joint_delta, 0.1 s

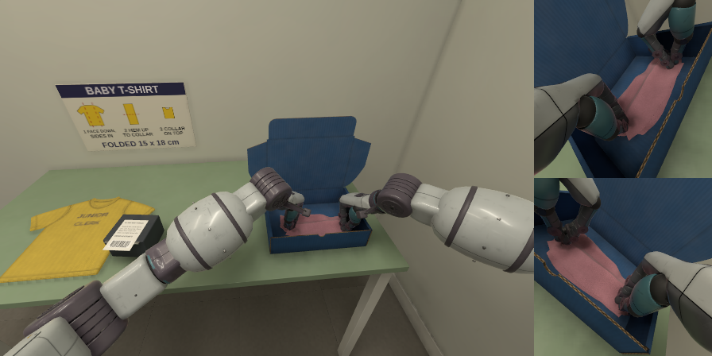R joints 82 63 -66 106 52 -53 35, 749 -322 804, 0 0 -100, 98 22 0, 0, tips 18 56 153, 30 62 155, 5 62 155. L joints 79 15 -59 93 34 -75 29, 766 -134 811, -1 1 -100, -84 54 1, 0, tips 20 -56 152, 26 -68 155, 6 -58 151. Torso joints 412. Base. Head -5 35. Camera 232 -8 1381, 82 -7 -57, -9 -100 0

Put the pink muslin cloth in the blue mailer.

R500499500499500501499500t506529487i498478490m502490495 L504499503501503494499500t505474488i503521491m500503498 B500500500
